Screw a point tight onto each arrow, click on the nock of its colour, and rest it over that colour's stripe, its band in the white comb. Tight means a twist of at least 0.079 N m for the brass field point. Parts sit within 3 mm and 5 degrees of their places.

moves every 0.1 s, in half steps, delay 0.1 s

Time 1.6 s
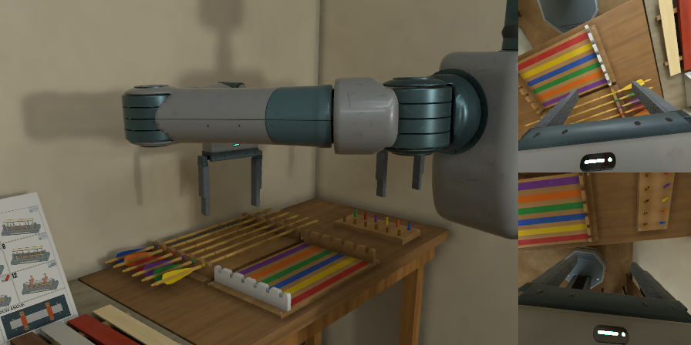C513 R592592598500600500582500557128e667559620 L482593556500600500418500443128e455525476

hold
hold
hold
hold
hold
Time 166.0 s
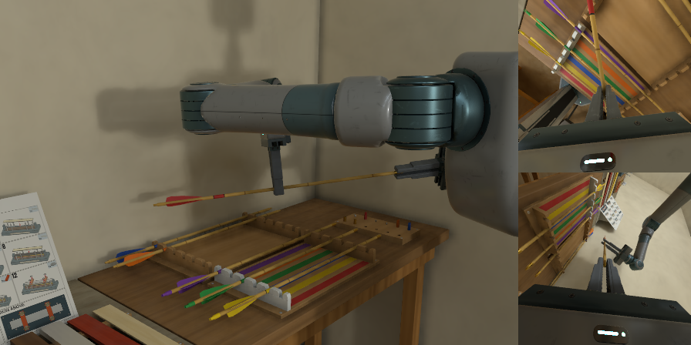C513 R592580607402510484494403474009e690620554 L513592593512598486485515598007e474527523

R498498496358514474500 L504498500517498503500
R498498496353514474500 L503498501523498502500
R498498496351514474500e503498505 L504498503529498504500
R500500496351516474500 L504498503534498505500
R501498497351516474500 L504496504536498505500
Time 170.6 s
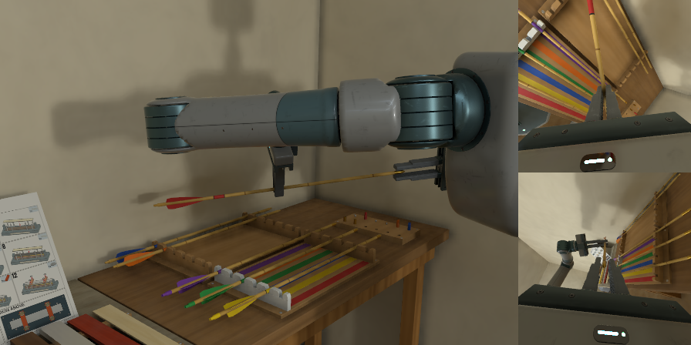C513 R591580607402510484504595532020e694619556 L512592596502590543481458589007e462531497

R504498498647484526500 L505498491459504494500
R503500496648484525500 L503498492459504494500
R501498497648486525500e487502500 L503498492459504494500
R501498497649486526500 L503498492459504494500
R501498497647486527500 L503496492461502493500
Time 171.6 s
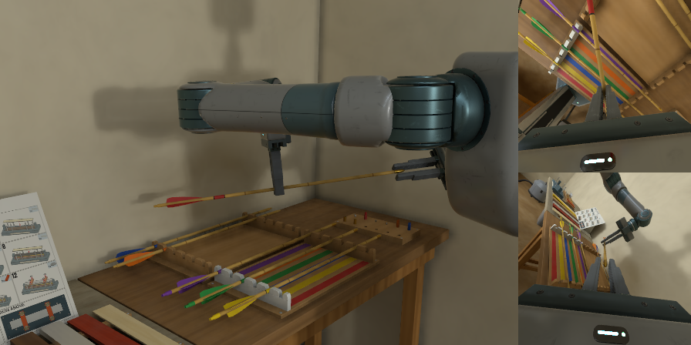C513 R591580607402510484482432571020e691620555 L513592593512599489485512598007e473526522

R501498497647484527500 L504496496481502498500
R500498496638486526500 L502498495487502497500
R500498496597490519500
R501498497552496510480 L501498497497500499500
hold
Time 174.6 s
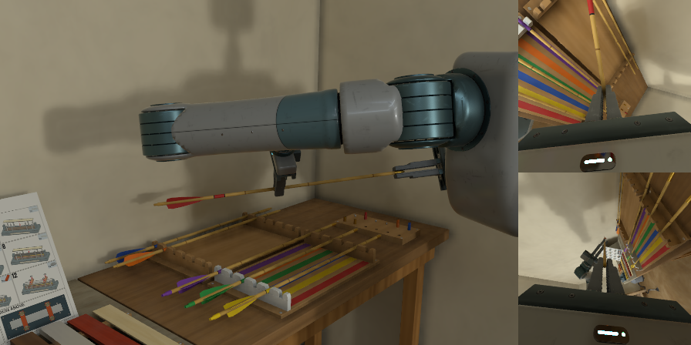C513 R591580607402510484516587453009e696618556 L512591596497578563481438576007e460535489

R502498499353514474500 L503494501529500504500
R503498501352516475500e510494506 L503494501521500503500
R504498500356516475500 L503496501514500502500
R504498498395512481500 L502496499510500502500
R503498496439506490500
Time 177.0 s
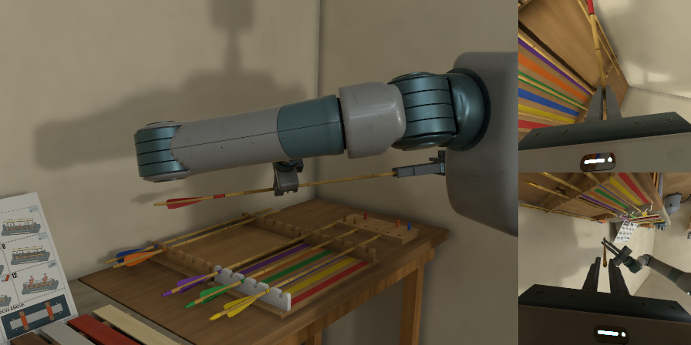C513 R591580607402510484514484402020e700617557 L512591597493563578482423561007e460542482

R501498497644486525500e481506498 L502500495478502495500
R501498497647484526500 L503502496471502496500
R502498499647484526500 L502502495466504495500
R502498499647484526500e483504497 L504500496462504495500
R504498498647486526500 L504500494459504494500
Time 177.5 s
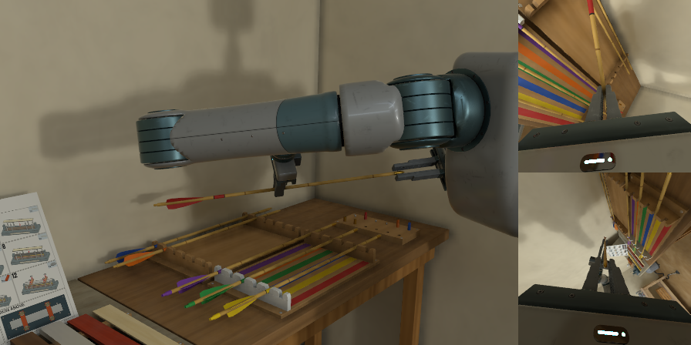C513 R591580607402510484517581444020e697618557 L512591596497576565482436574007e460537486

R503498496647486527500 L504500494459504494500
R502500499649486526500e485504496 L505500493458504492500
R502498499648486525500 L505500491459504494500
R502498499648486525500 L505498491459504494500
R501498497648484525500e485504501 L503500492459504494500
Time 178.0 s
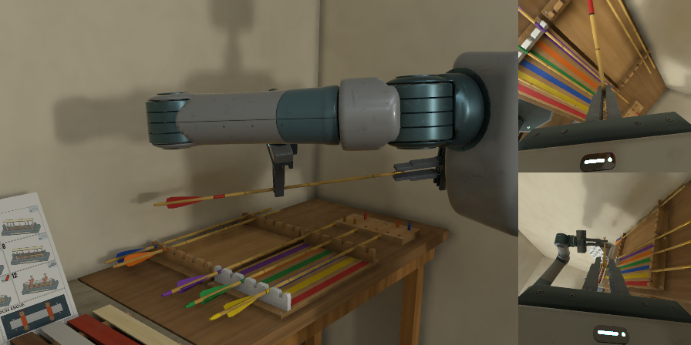C513 R591580607402510484502590543020e694619555 L512592595502592540482461590007e462530497

R503498496648484525500 L504498494461504493500
R501498497647484526500 L504498494461504493500
R502498499647486526500 L504498494459504494500
R502498499647486527500e486502498 L503496492459502494500
R504498498647486527500 L505498491459502494500
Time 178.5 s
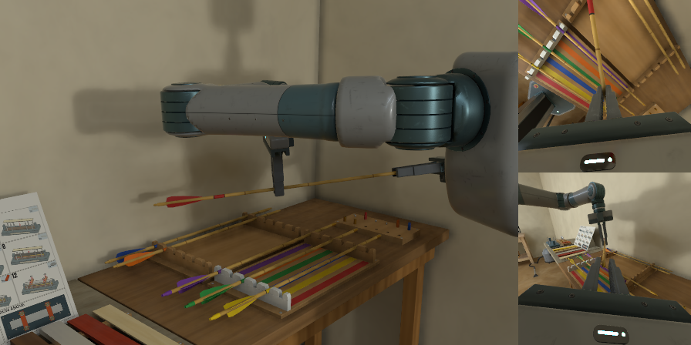C513 R591580607402510484484507599020e693619555 L513592594508599512483489598007e467526509

R503500496647486526500 L505496491459504494500
R501500497648486525500e488502499 L503498492461504493500
R502498499648486525500 L503496492463504494500
R502498499648484525500 L503496492469502495500
R502498499647484526500e489502501 L502496495474502497500
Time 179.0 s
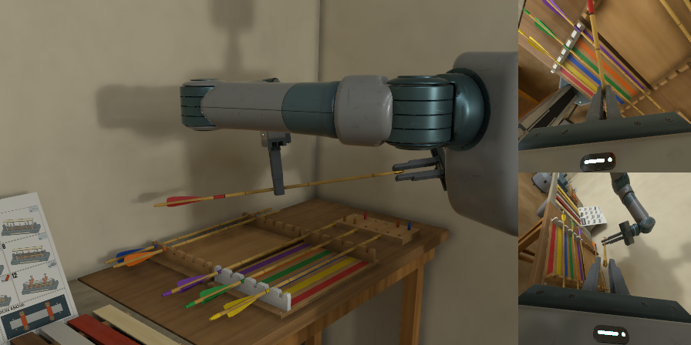C513 R591580607402510484482423561020e691620554 L513592593512598486485516598007e474525523

R501498497647484526500 L503496496481502498500
R501498497635486525500 L503498496488502499500
R501498497593490516500
R501498497549496509480
L501498497
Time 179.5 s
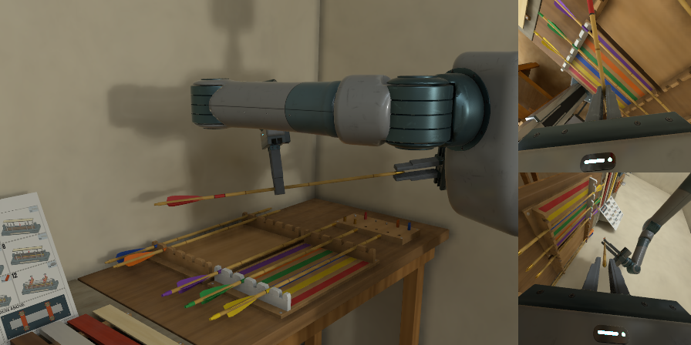C513 R591580607402510484496406467019e690620554 L513592593513595473487529595007e478525529

hold
hold
R501498497486502498500
R501498497445506492500e495500503 L501498497502500499500
R501498497401510484500 L501498497507500501500
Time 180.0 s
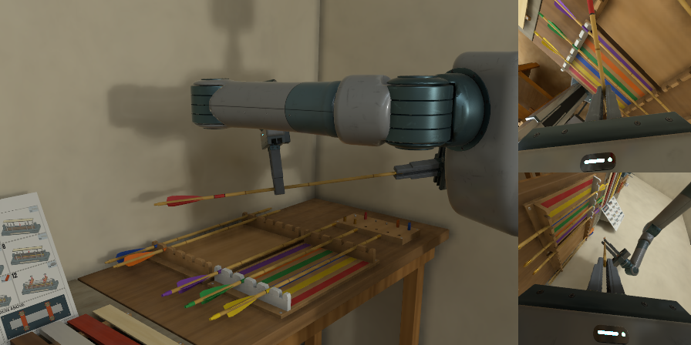C513 R591580607402510484496406466008e690620554 L513592593513595473487529595007e478525529

R501498497370512477500e497498504 L500498500514498502500
R501498497358514474500 L500498500520498504500
R501498497353514474500 L501498502527498505500
R502498499353516474500e504498504 L501500502533496504500e469496451
R502498499353516474500 L500498504538496505500
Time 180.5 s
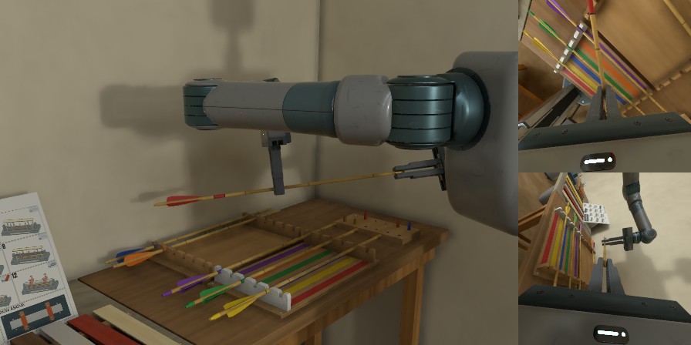C513 R591580607402510484483418554008e690620554 L513592593512598485486517597007e475525525

R502498499353516474500 L500498504541496506500
R502498499353514474500e505498506 L500496504541496506500
R502498499352514475500 L500498504541496506500
R502498499352514475500e503498505 L500496504541496506500
R502498499353516473500 L500496504541498506500
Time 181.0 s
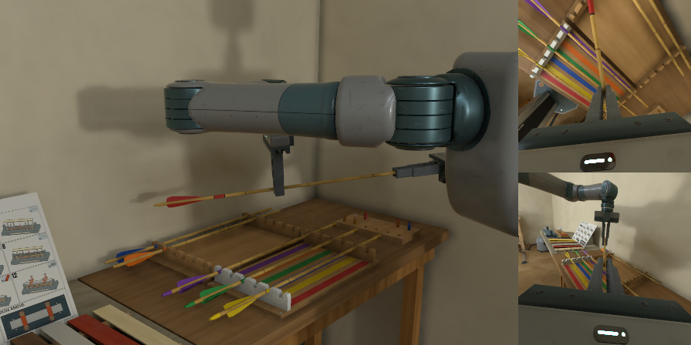C513 R591580607402510484484509598008e692620555 L513592594507599513482488598007e468525512

R503498496353514473500e504496504 L502496504541498506500
R503498496353514474500 L501496502540498505500
R504498498352514475500 L501496502540498505500
R502498499353516474500e507496505 L499496503541498506500
R502498499353516473500 L502496504541498506500
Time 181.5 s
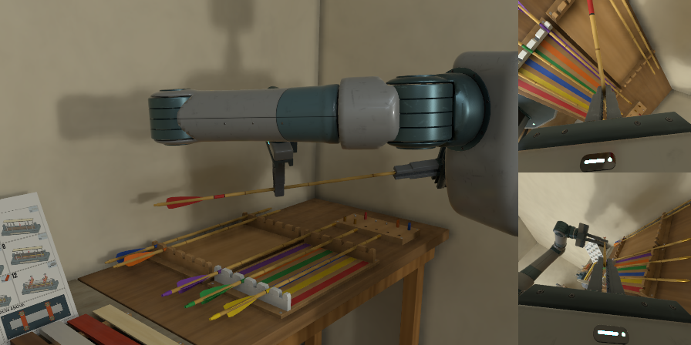C513 R591580607402510484502591542008e693619555 L512592595502591541481460590007e463528499

R502498499353514474500 L500494504541498506500
R504498498352514475500e510496506 L502494504541498506500
R504498498352516475500 L502494504541498506500
R504498498352516475500e507496505 L501494502538498505500
R502498499353514474500 L503492501534498505500
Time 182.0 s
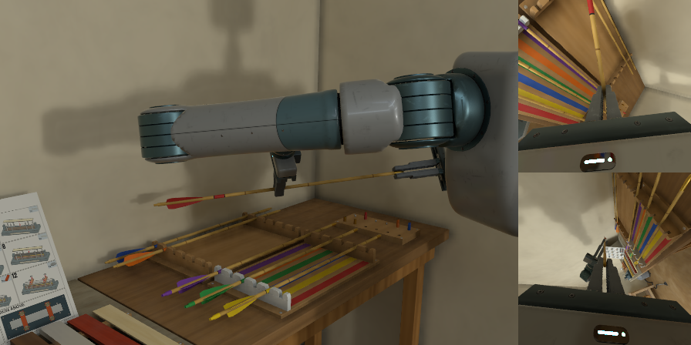C513 R591580607402510484517580442008e696618556 L512591597496576565481435574007e460535489

R502500499353514474500 L502494499529498505500
R502498499352514475500e510494506 L503494501522500505500
R502498499359514476500 L503496501515500504500
R502498499398510484500
R504498498444506490500 L502498499504500500500
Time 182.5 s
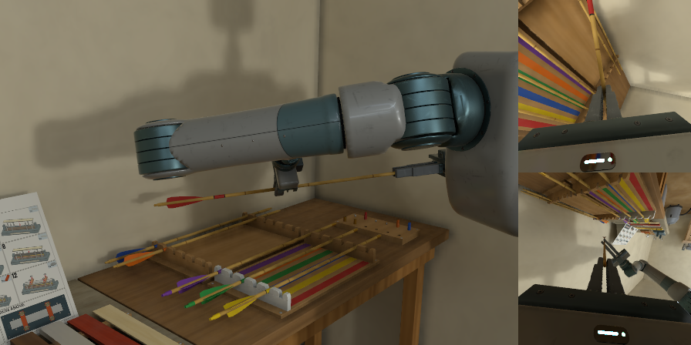C513 R591580607402510484515489402009e699617557 L512591597494564577482423562008e460541482

hold
hold
hold
hold
R502498499500500500515
hold
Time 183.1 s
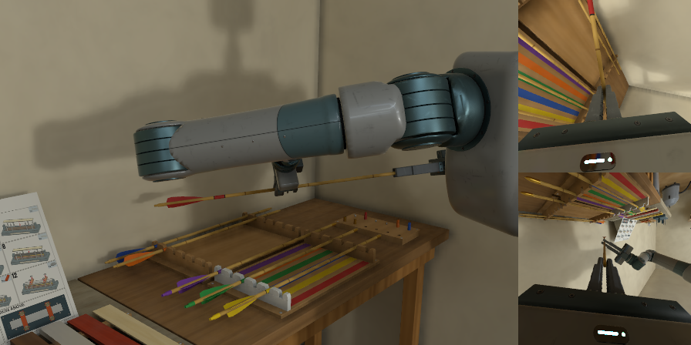C513 R591580607402510484513474404009e700617558 L512591597494563578482423561007e460541481

hold
hold
R508498498
R522496500
R542496504
R561494510e534492497
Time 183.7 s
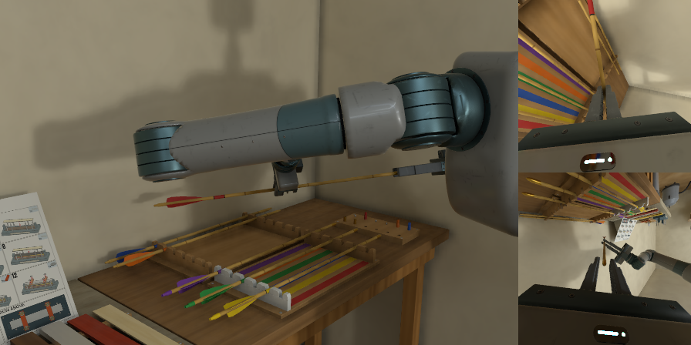C513 R593580607402510484513474404024e700616558 L512591597494563578482423561007e460541481

R560498517511500499500e530492498 L507498496497496499500
R541508529527502500500 L513502494491492495500
R515524548555504497500 L525508492479482490500
R493542572585504496500 L538518486464470482500e518486594
R482556594611500490500 L556526481449458474500
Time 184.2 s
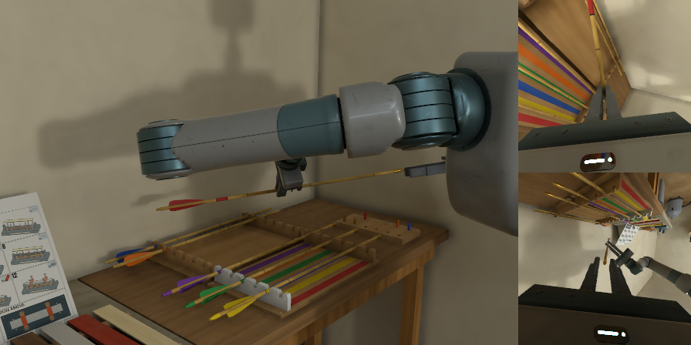C513 R601582613402513488511491401024e705615557 L514592596492568573476427564007e461541484

R477568607629496485500 L570532474436448469500
R476574614638492476500 L581534471428442467500
R476576619641486470500 L586534466424438464500
R476576619642480463500 L584530467429436464500
R476576619641474455500 L574524470438430466500
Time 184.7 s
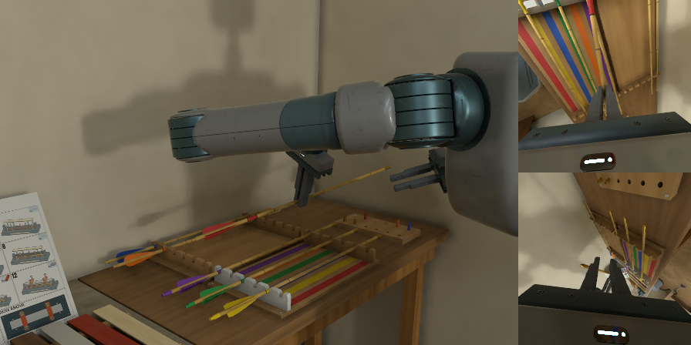C513 R596596635405531503521571432024e701612566 L528599591489594531437469571007e469539513

R476576619638470449500 L559518475453424472500
R477576621635466444500 L540512482469414478500
R479576620630462438500 L523506488484408486500e520518523
R480574622625458433500 L513502494494402492500e509512509
R481570619621454429500 L506500495498398496500
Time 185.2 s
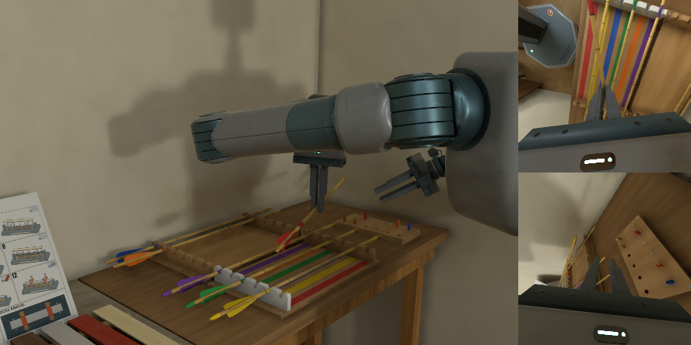C513 R591612660418553523557579521024e697604579 L538602588499600501404499528007e479542527

R482568616613452426500 L503500496499396498500
R484560604598454431500 L502498499500396500500
R488548584576460442500 L500498500500396500500
R493532557553472458500 L495500503500396500500
R496516533531484473500 L487502509500394500500
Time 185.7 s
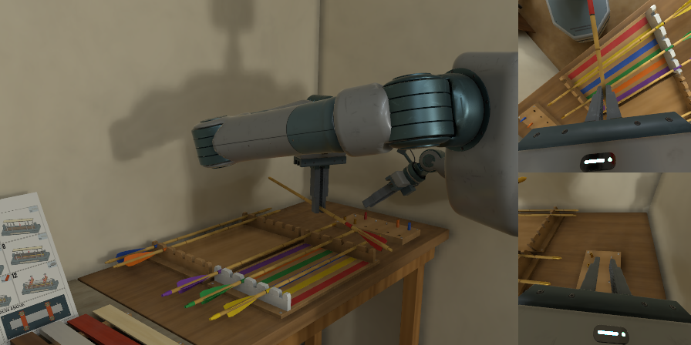C513 R588626682436565542563513577024e690594592 L538602588500600500410500456007e480545527

L470506521500394500500e501510497
L453512537501394502500
L439516548501398502500
L433518553503402501500
L437516549503412501500
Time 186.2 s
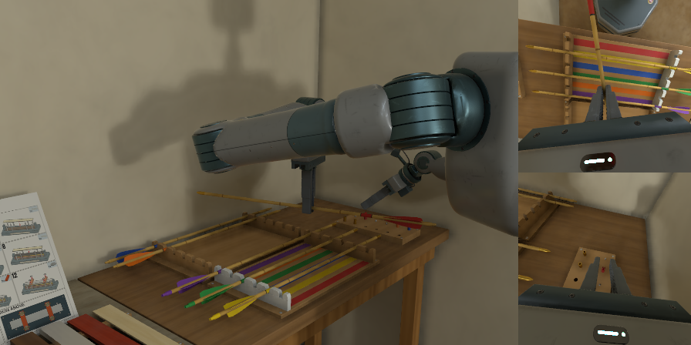C513 R587627685439566545559500580024e688592594 L531605594500600499464499407007e480547527

L446514540503430501500
L462508528501452502500
L478504515501472502500
hold
hold
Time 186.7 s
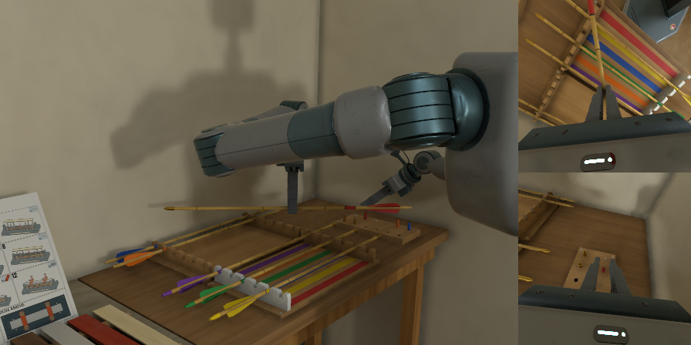C513 R587627685439566545560500580024e688592594 L522607601500600500505500400007e481550527

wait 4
R499498498
hold
hold
R501506497 L501498497500498500500
R501518497
R501536497
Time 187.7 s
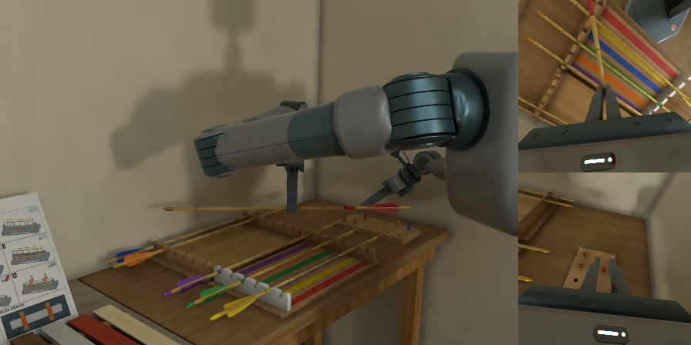C513 R587627685439566545560500580024e688592594 L522608602500600500506500400007e481550527

R501546497
R501542497
R501530497
hold
R502504499500500500476
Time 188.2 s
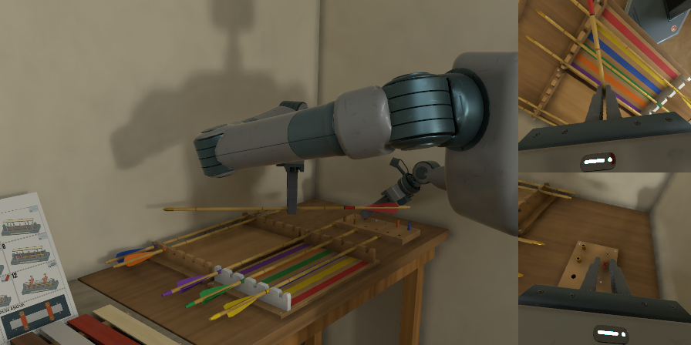C513 R587636685439566545560500580024e687594592 L522608601500600500507500400007e481550527

hold
hold
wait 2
R501494497
R501488497
R501470497
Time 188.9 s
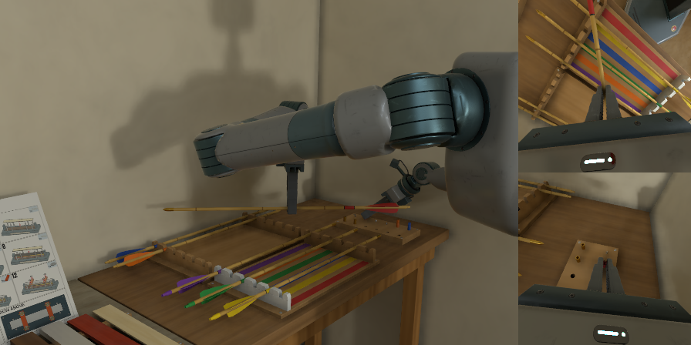C513 R587636685439566545560500580008e687594592 L522608601500600500507500400007e481550527

R500452496
R504442489497504504500
R510440479492512511500
R526448458481526525500
R542454432469542540500
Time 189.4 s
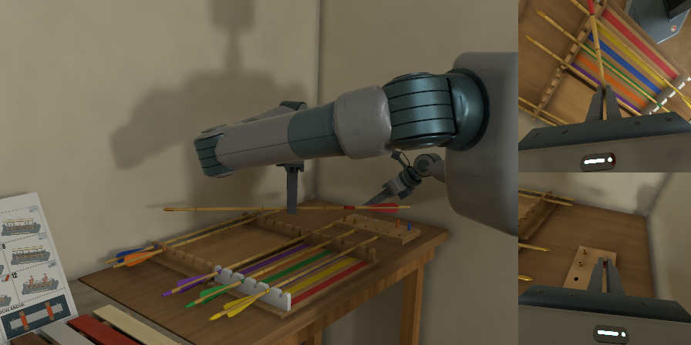C513 R587629685439566545560501580008e689593593 L522608601500600500507500400007e481550527

R561454403454562556500
R576450382444576568500 L502496499
R585448369434582573500e524606345 L503496501
R589448364427584574500 L505498506
R591450363421582575500 L513498518
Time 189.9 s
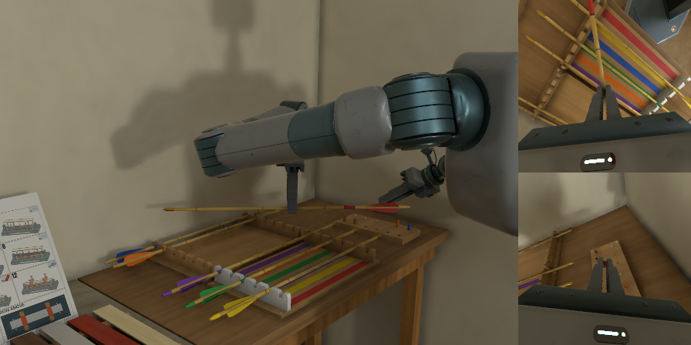C513 R597619668436558551577542548008e699608573 L522607602500600500507500400007e481550527

R591452363417578575500 L524500530
R588454363415572576500 L536498545
R584456363415564576500 L543498555
R562462373421554570500 L543496555e545492556
R538470392434542560500 L537498548e542492548
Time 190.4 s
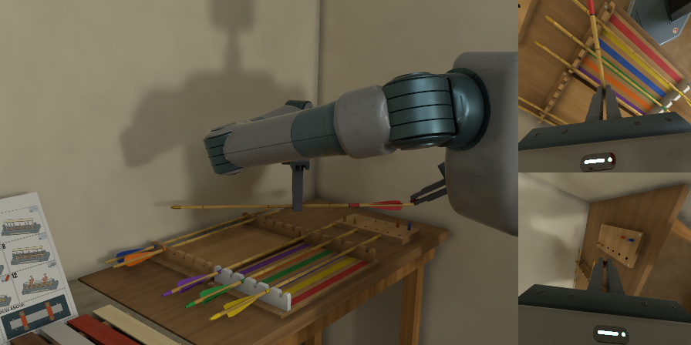C513 R617608638436553555541585465008e693624541 L526608608500600499507499400007e486550534

R509482424452528544500 L526498534e530492534
R489490452471518528500 L517498521
R485496474485508514500
hold
hold
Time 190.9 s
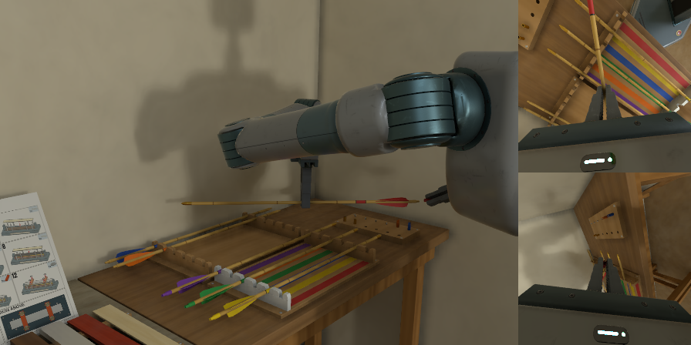C513 R620604622431551552505575434008e684628527 L532608615500600500507500400007e492548541

hold
hold
R500500500
R498502501
R496502500
R490502498
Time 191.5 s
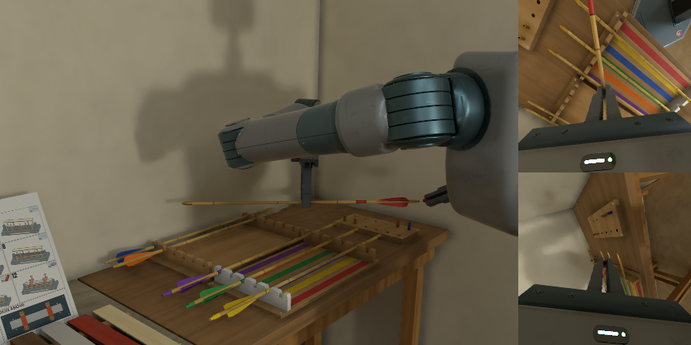C513 R619605622431551552504574433008e683628527 L532607616500600500507500400007e492548541

R482500495
R476498496
R471498496
R470498497
R469498495
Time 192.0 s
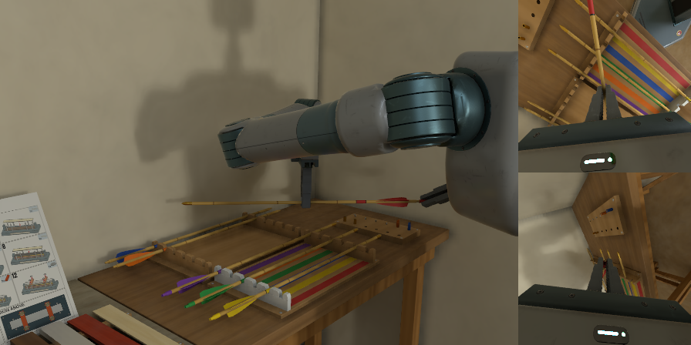C513 R616605622431551552504574433008e680628527 L532607616500600500507500400007e492548541

R471498496
R472496494
R475496495
hold
hold
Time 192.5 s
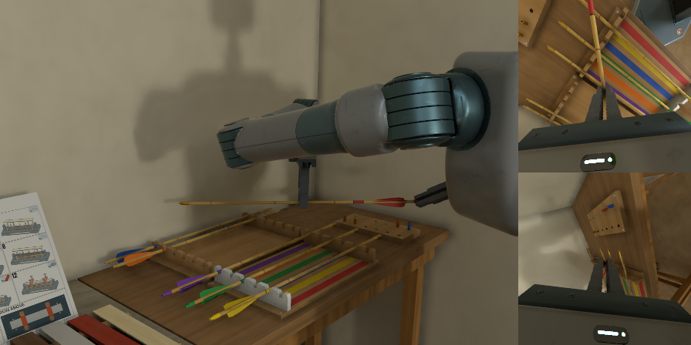C513 R612605622432551553504574433008e676628527 L530607615499600500507500400007e492548540

R486498494
R490498494
R500498496
R510498497
R514498497
R517498498
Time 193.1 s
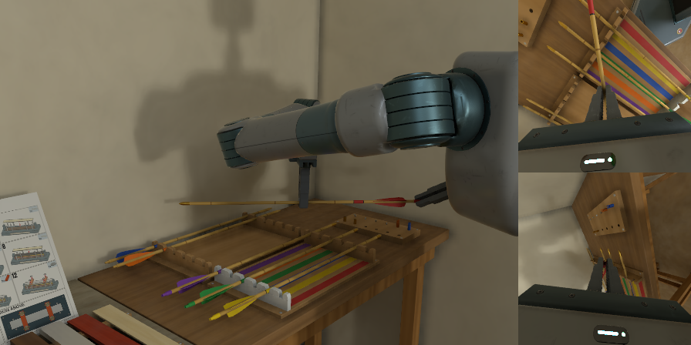C513 R612605622432551553504574433008e677628527 L530607615499600500507500400007e492548541

R513500498
hold
R506500499
hold
hold
R504498500500502500516
